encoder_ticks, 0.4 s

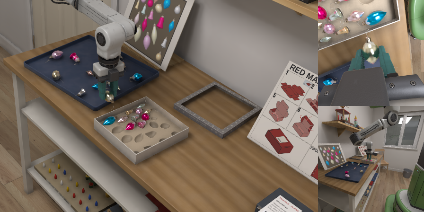R joints -38 60 114 117 -53 -85 13, 582 -160 97, 0 0 -100, -99 17 0, 34. Torso joints 549. Base. Camera -292 -1285 1087, 57 57 -59, 75 -66 9
1614,2734,3344,3378,1446,1085,2192,34,549,0,0,2048

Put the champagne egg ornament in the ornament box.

1625,2599,3265,3367,1526,963,1797,32,550,0,0,2048
